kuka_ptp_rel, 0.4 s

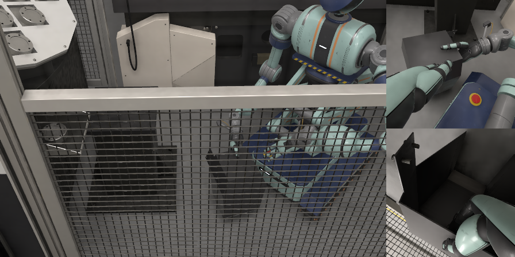R joints -11 12 -5 86 90 -42 86, 454 -128 296, 62 72 29, 19 22 -96, 0, tips 16 40 124, 21 53 126, 8 54 125, -13 52 122. L joints 64 41 -100 116 72 -47 53, 315 33 386, -64 -19 -75, -69 57 44, 30, tips 55 -104 75, 27 -144 97, 4 -154 102, -18 -145 97. Torso joints 8. Camera 1556 682 1793, -51 -51 -70, -70 72 -1

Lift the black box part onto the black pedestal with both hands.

R: PTP_REL {A1 0.05, A2 -0.35, A3 -0.44, A4 0.33, A5 -0.49, A6 2.56, A7 1.11}
L: PTP_REL {A1 -1.30, A2 -0.78, A3 -0.39, A4 -1.99, A5 -0.53, A6 1.06, A7 -1.04}
L: GRIP(30.2)
